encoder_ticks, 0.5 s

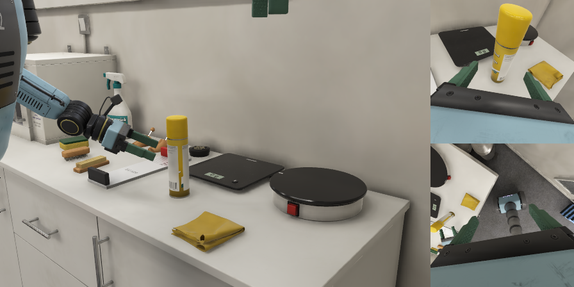R joints 119 4 -92 75 -62 97 -108, 419 37 459, 0 0 -100, 0 -100 0, 110. L joints 97 136 -140 114 28 14 29, 215 548 131, 90 2 -43, 2 -100 -1, 100. Torso joints 443. Camera 325 -475 432, 5 96 -27, 100 -6 -1
3399,2098,999,2903,1341,3154,819,110,3155,3594,456,3344,2367,2206,2380,100,443

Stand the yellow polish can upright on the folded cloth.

3399,2098,999,2903,1341,3154,819,110,3291,3520,405,3308,2389,2114,2378,88,443
